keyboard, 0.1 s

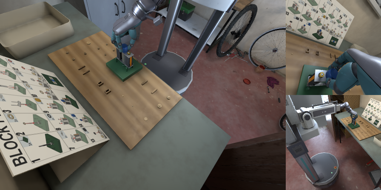R -39 382 447, -1 100 -3, -96 -2 -27, 21, tips 15 28 122, 25 62 123, 6 65 122, -8 29 65, -17 31 57. Base. Camera 1325, 9 86 50, 99 -11 0

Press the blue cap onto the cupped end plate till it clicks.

> f1 x15
